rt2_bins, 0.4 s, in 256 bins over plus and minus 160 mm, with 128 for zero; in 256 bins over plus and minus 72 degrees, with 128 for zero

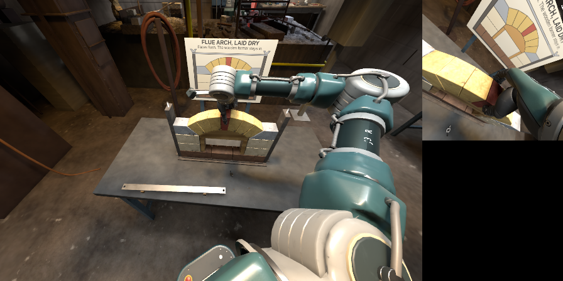R 508 -322 302, -10 -15 -98, 83 -56 0, 54, tips 15 12 125, 24 82 125, 7 82 125, -10 43 56, -22 41 51. Base. Camera 122 -42 682, 58 -32 -75, -48 -88 0

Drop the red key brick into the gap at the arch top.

0 128 128 132 128 128 128 51 128 117 128 128 138 128 128 138 128 128 127 131 127 128 130 128 128 128
